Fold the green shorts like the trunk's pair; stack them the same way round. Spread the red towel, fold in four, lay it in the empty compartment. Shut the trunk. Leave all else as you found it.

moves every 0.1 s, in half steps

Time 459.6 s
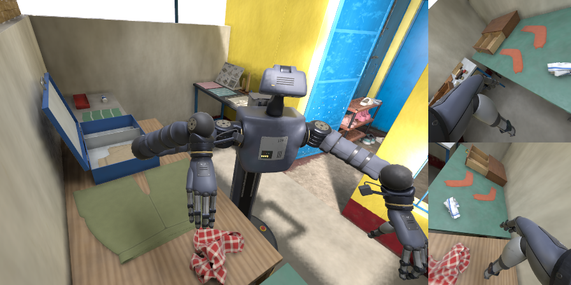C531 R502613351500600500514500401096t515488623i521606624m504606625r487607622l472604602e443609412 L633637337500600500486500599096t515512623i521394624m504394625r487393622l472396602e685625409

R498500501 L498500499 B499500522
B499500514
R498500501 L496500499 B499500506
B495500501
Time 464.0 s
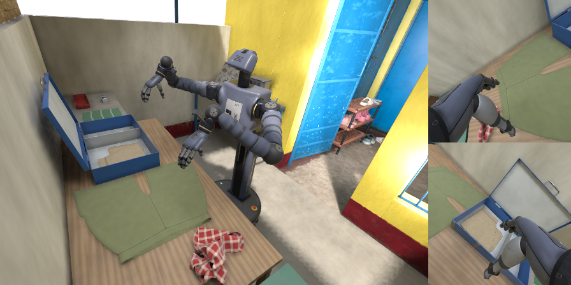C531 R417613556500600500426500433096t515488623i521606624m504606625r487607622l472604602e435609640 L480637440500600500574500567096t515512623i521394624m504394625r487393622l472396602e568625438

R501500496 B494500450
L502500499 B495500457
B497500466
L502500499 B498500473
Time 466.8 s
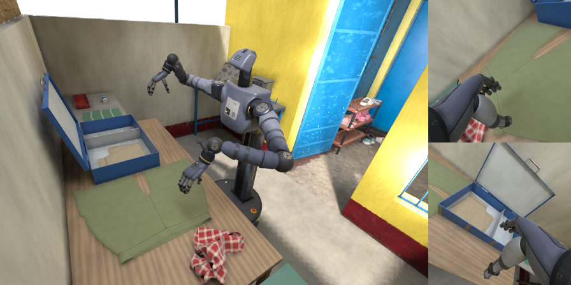C531 R419613581500600500416500446096t515488623i521606624m504606625r487607622l472604602e450609661 L485671430500600500584500555068t515494625i521412625m504410625r488411622l472410609e584634437

L535552460t500498500i500503500m500505500
L535550462t500495500i500505500m500505500r500505500l500505500
L532546463m500505500l500503500
L529542466t500496500i500503500m500501500r500505500l500504500e528488503
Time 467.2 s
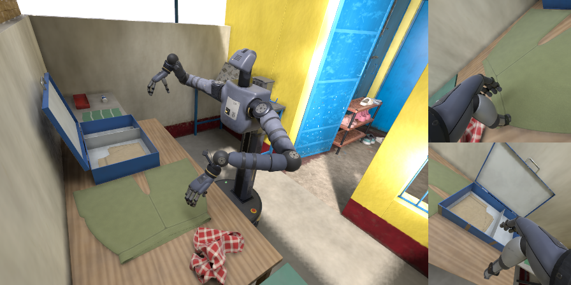C531 R419613581500600500416500446096t515488623i521606624m504606625r487607622l472604602e450609661 L492681421500600500584500555058t515489624i521417625m504416625r488417622l472415609e593633438

L526538472t500485499i500508500m500505500l500503500
L524532473t500496500i500505500m500505500r500505500l500505500
L520526478t500498500i500504500m500505500
L515520483t500499500i500501500m500501500
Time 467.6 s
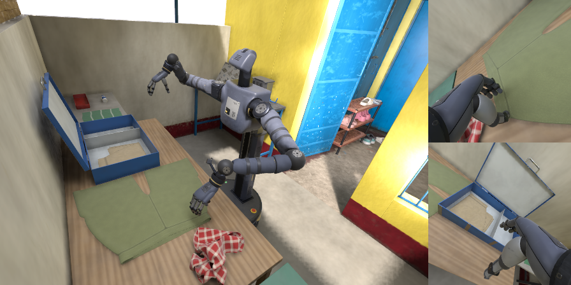C531 R419613581500600500416500446096t515488623i521606624m504606625r487607622l472604602e450609661 L497688416500600500584500555046t515483624i521423625m504421625r488422622l472420609e597631439

L508512492t500492499i500504500m500501500
Lt500501500i500500501m500502500
Li500499500
hold
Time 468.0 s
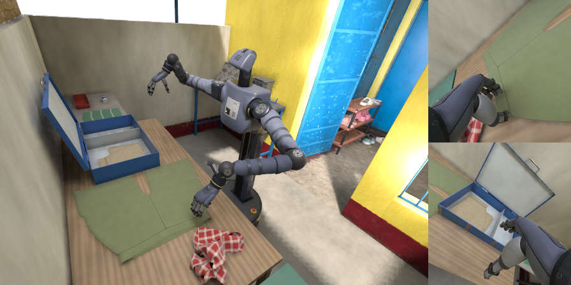C531 R419613581500600500416500446096t515488623i521606624m504606625r487607622l472604602e450609661 L498689415500600500584500555044t515482624i521424626m504422625r488422622l472420609e598631439

hold
R501500498
R504502491497500497500
R509508482493500494500
R513512474490500489500
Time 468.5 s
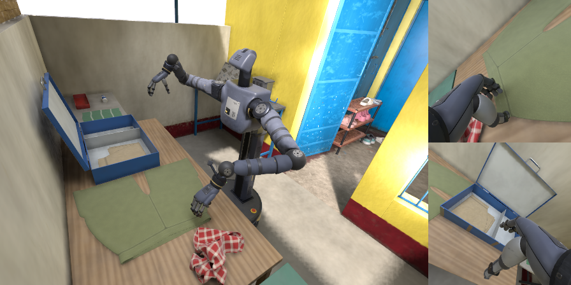C531 R420614579502600498416500446096t515488623i521606624m504606625r487607622l472604602e449609660 L498689415500600500584500555045t515483624i521423625m504423625r488422622l472420609e598631439

R519514466485502486500
R524516457482502481500
R530518450481502476500e492504492
R538520444479504472500e492504492
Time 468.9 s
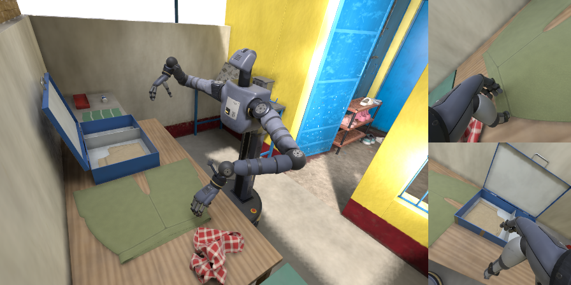C531 R425617569516598486416506447096t515488623i521606624m504606625r487607622l472604602e448611658 L498689415500600500584500555045t515483624i521423625m504423625r488422622l472420609e598631439

R545520437476506467500e492506492
R553520433473506460500e491506487
R560516431473508454500e490512483
R564514430475512446500e488512482
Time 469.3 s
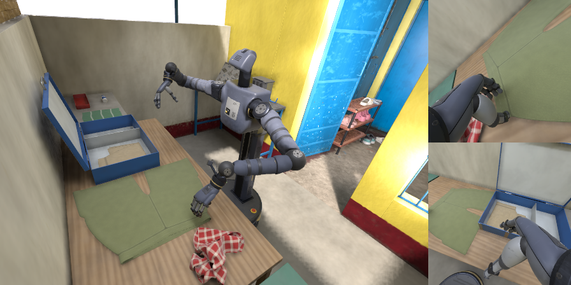C531 R438621554542585467417521449096t515488623i521606624m504606625r487607622l472604602e446612655 L498689415500600500584500555045t515483624i521423625m504423625r488422622l472420609e598631439

R570512431475514438500e490514483
R574508432477518430500e491516481
R575502433481520423500e489516479
R574496437487522416500e489516479
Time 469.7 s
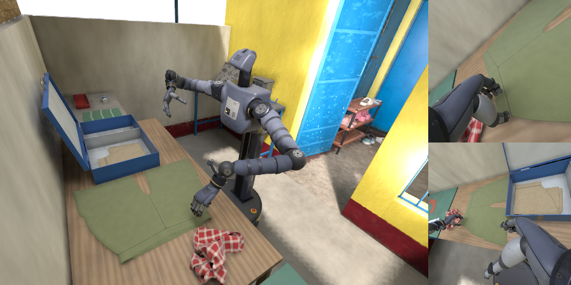C531 R455621538571547448430553453096t515488623i521606624m504606625r487607622l472604602e443615651 L498689415500600500584500555045t515483624i521423625m504423625r488422622l472420609e598631439

R572492440491522409500e490520477
R565488443497524402500e490522477
R557488447505526396500e490524475
R548488451512526390500e492526477
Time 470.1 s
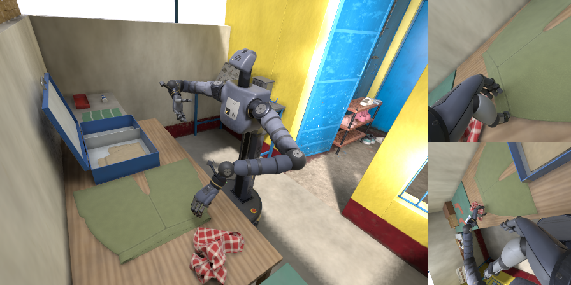C531 R468617527576498435468585459096t515488623i521606624m504606625r487607622l472604602e441620645 L498689415500600500584500555045t515483624i521423625m504423625r488422622l472420609e598632439

R537492452518526385500e493526473
R529500454525526382500
R520510456531524380500
R513520458536522377500
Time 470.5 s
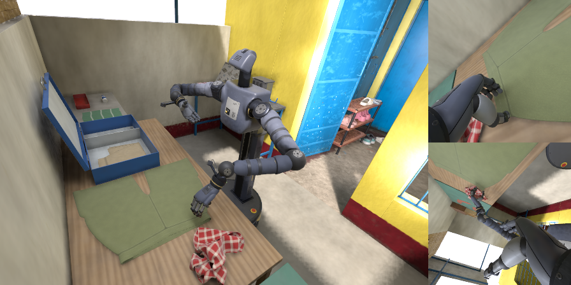C531 R474615514532455417550583474096t515488623i521606624m504606625r487607622l472604602e439626639 L498689415500600500584500555045t515483624i521423625m504423625r488422622l472420609e598632439

R507530458541522374500
R502540459544524373500
R495544457544526373500
R484544457541530376500
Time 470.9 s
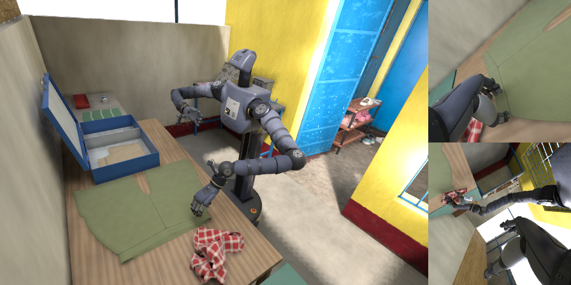C531 R473624504480480404596514477096t515488623i521606624m504606625r487607622l472604602e438632632 L498689415500600500584500555045t515483624i521423625m504423625r488422622l472420609e598632439

R474542456537534384500
R467538458534536395500e493508455
R466534462529540406500e492500450
R469536469527542414500e492498452
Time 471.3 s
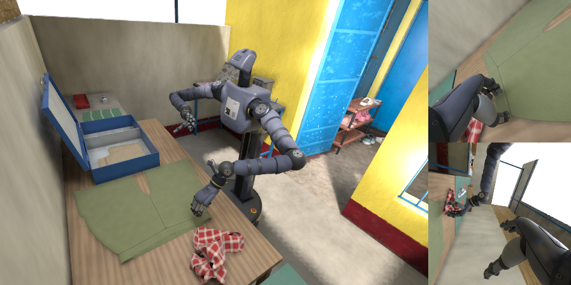C531 R466633496460526412576457452096t515488623i521606624m504606625r487607622l472604602e437635623 L498689415500600500584500555045t515483624i521423625m504423625r488422622l472420609e598631439

R473544478527542420500e494496453
R479548486526544424500e493492455
R487552495527544430500e498498454
R493554502527544437500e497494456
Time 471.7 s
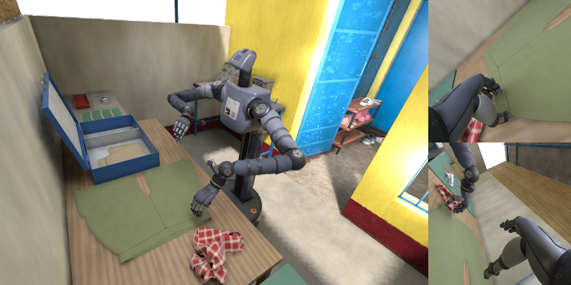C531 R461647493465570438516439422096t515488623i521606624m504606625r487607622l472604602e436634613 L498689415500600500584500555045t515483624i521423625m504423625r488422622l472420609e598631439

R498554508525544443500e499494456
R502550515526544449500e501494457
R505548522524544455500e499490463
R508544525524544463500e499490463
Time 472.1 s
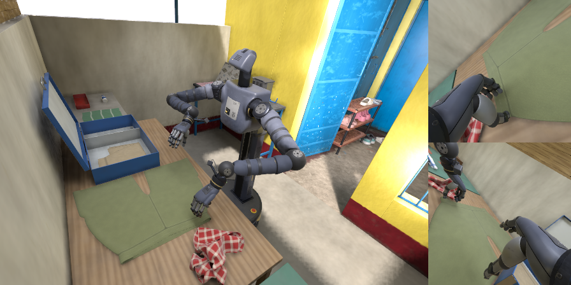C531 R462659497481591463467459415096t515488623i521606624m504606625r487607622l472604602e436633604 L498689415500600500584500555045t515483624i521423625m504423625r488422622l472420609e598631439

R509538527523540469500e501490465
R509532529521538475500e502492468
R508528531522536479500e502494469
R508524531519532482500e503492474
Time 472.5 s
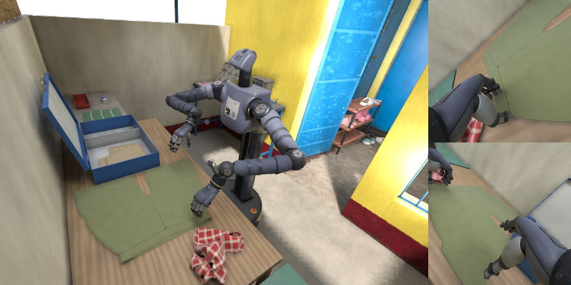C531 R465667504493598482437482425096t515488623i521606624m504606625r487607622l472604602e436631597 L498689415500600500584500555045t515483624i521423625m504423625r488422622l472420609e598631439

R509518529518530488500e502494476
R507514527515526491500e504494476
R506510524514522493500e503494480
R505508520512518495500e502494484
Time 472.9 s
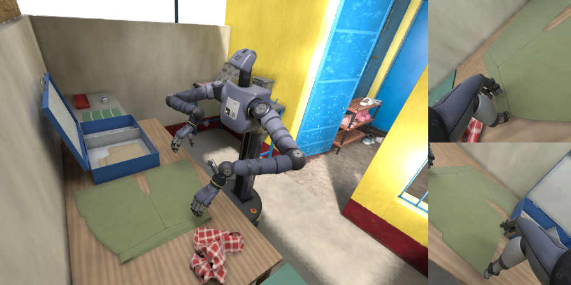C531 R466671510499600494422495438096t515488623i521606624m504606625r487607622l472604602e437630593 L498689415500600500584500555045t515483624i521423625m504423625r488422622l472420609e598631439

R504506516509514496500e501496488
R503504513507510498500
R502502509504508499500
R501500504
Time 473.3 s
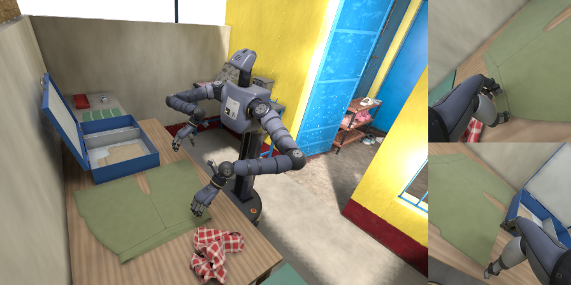C531 R467671513500600499416500445096t515488623i521606624m504606625r487607622l472604602e437630591 L498689415500600500584500555045t515483624i521423625m504423625r488422622l472420609e598631439

hold
hold
R500508500t500502501i500499500m500499500r500497500l500498501 L500502500
R500516500t500509502i500495501m500497500r500494500l500496502 L500504500
R500520500t500504501i500495501m500495500r500495500l500497502 L499506502
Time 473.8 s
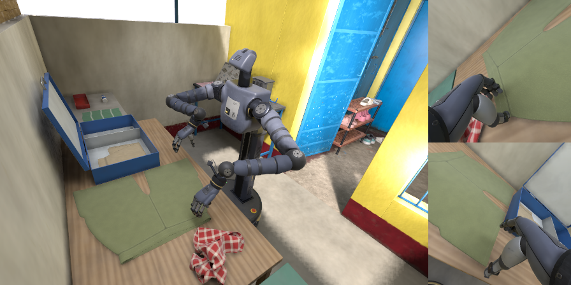C531 R467673514500600500416500445096t515491624i521603625m504605625r488603622l472602603e438631591 L498690415500600500584500555045t515483624i521423625m504423625r488422622l472420609e598632439

R499522502t500506501i500493501m500495500r500495500 L499506502
R499526502t500503500m500495500r500496500 L500506500
R500528500t500504500i500495500m500495500r500495500l500497501 L500508500
R500530500t500503500i500496500m500495500r500495500l500497502 L500508500
